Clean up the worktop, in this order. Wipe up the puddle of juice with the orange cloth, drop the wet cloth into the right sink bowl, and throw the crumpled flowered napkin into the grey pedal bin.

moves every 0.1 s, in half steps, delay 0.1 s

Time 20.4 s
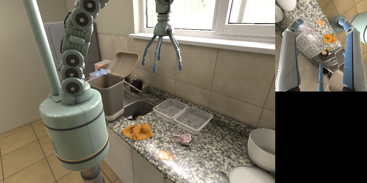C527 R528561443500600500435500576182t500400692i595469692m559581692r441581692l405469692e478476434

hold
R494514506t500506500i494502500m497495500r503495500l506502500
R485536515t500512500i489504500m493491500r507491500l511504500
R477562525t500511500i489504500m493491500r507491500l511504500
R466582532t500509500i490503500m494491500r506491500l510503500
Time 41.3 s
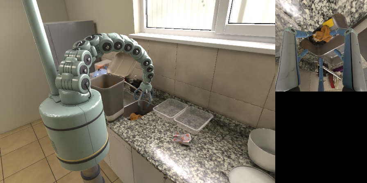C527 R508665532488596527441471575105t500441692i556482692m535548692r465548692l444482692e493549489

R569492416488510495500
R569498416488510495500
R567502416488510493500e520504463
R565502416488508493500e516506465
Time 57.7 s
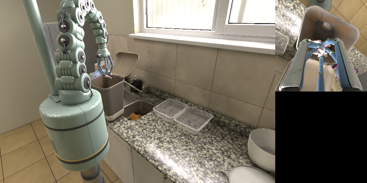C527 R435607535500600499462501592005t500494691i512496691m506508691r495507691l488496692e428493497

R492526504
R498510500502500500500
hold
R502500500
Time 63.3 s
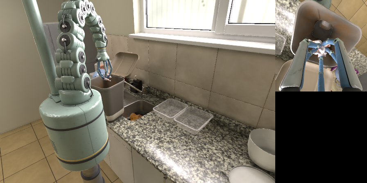C527 R434610535500600500462500592005t500494691i512496691m506508691r495507691l488496692e427495498

hold
hold
Rt500492500i501500500m502502500r498503501l499500500
Rt500485500i507498500m506508500r493509501l493498500
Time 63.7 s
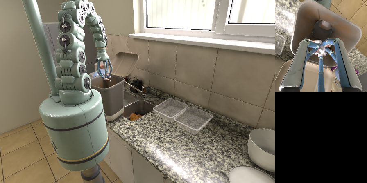C527 R434610535500600500462500592006t500493691i512496691m506509691r494508691l488496692e427495498

Rt500477500i514496500m510514500r489515501l486496500
Rt500479500i518494500m512516500r488517500l482494500
Rt500484500i517495500m510514500r490514500l483495500
Rt500487500i515495500m509512500r491512500l485495500
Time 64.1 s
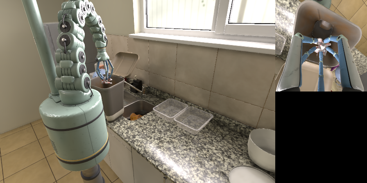C527 R434610535500600500462500592052t500467691i529490691m518525691r482525692l471490692e427495498

Rt500487500i515495500m509513500r491512500l485495500
Rt500485500i516495500m510514500r490513500l484495500
Rt500484500i517495500m510514500r490514500l483495500
Rt500483500i517494500m510514500r489515500l483494500
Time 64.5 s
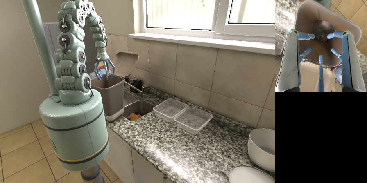C527 R434610535500600500462500592090t500448691i549484692m530542691r470541692l451484692e427495498

Rt500483500i517494500m510514500r489515500l483494500
Rt500483500i517494500m511515500r489515500l483495500
Rt500483500i517495500m511515500r490514500l483495500
Rt500483500i517495499m511514500r490514499l483495499
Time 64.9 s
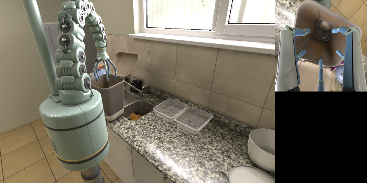C527 R434610535500600500462500592136t500426691i570477692m544560692r456560692l430477692e427495498

Rt500484501i517495500m510514500r490514500l483495500
Rt500482500i517495500m510514500r490514500l484495500
Rt500489501i514495500m509512500r491512500l486495500
Rt500493500
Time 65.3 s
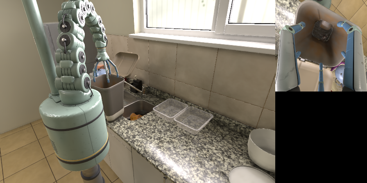C527 R434610535500600500462500592182t500403692i594469691m558580691r442580692l406469692e427495498

Rt500496500
hold
hold
hold
